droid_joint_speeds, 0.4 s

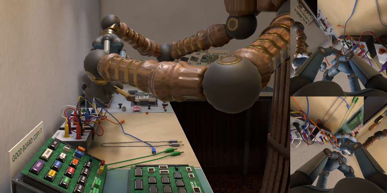R joints 55 70 -74 112 106 -69 -36, 647 -67 252, 4 78 -63, 2 63 78, 0, tips 0 21 145, 20 0 179, 0 -24 104, -19 0 179. L joints 53 73 -92 107 120 -46 -43, 651 -9 178, 0 -90 -44, -20 44 -88, 0, tips 0 -20 147, 13 0 176, 0 24 106, -13 0 175. Torso joints 301. Base. Camera 581 1174 383, -6 -98 -18, -100 6 0

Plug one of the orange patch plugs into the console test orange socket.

[0.44, -0.01, -0.09, 0.40, -0.14, 0.04, 0.09, 1.00, 0.000, 0.002, -0.004, 0.000, 0.000, 0.000, 0.000, 0.000, 0.000, 0.000, 0.000, 0.000, -0.03, 0.24, -0.17, 0.10, -0.33, 0.33, 0.39, 1.00, 0.000, 0.000, 0.000, 0.000, 0.000, 0.000, 0.000, 0.000, 0.000, 0.000, 0.000, 0.000, -0.003, 0.000, 0.000, 0.000]
